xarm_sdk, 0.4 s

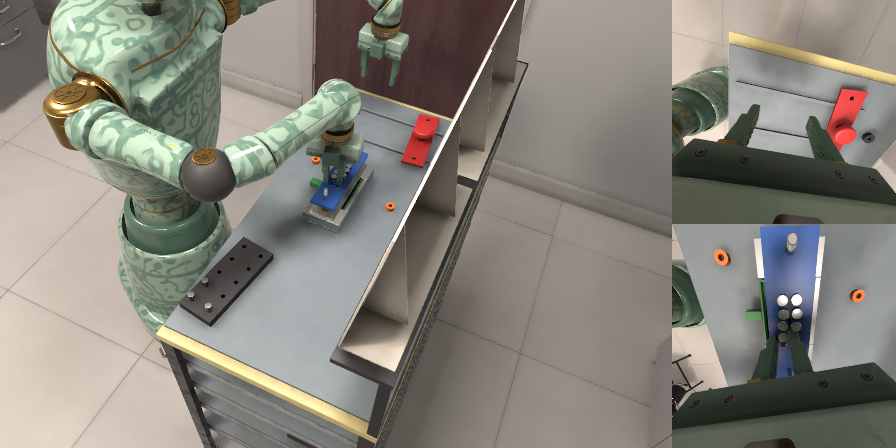R 518 -12 97, -1 1 -100, 98 20 -1, 19. L 484 332 129, -1 -1 -100, 100 -1 -1, 65. Base. Camera 845 -808 984, -23 59 -77, 91 41 4
right.set_servo_cartesian([518.2, -11.6, 96.7, -179.5, -0.7, 101.7])
right.set_gripper_position(144)
left.set_servo_cartesian([484.3, 332.4, 128.6, -179.7, 0.5, 89.4])
left.set_gripper_position(505)
base.move(0.0, 0.0, 0.0)

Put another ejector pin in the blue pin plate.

right.set_servo_cartesian([501.5, -56.4, 140.0, -179.7, -0.6, 103.1])
right.set_gripper_position(183)
left.set_servo_cartesian([484.3, 332.3, 128.8, -179.7, 0.5, 89.4])
base.move(0.1, 0.0, 0.0)
